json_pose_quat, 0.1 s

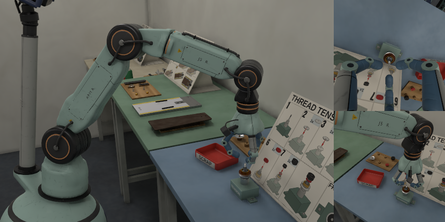R 327 -412 118, -1 0 -100, 47 88 0, 32, tips 0 -24 133, 21 12 132, -21 12 133. Base. Camera -444 -1064 661, 56 74 -36, 79 -62 -5
{"arm": {"position": [0.327, -0.412, 0.118], "rotation": [0.005, -0.244, -0.970, -0.001], "gripper": 0.032, "thumb": [0.000, -0.024, 0.133], "index": [0.021, 0.012, 0.132], "middle": [-0.021, 0.012, 0.133]}, "base": [0.000, 0.000, 0.000]}

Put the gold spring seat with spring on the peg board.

{"arm": {"position": [0.327, -0.412, 0.116], "index": [0.021, 0.012, 0.133]}}
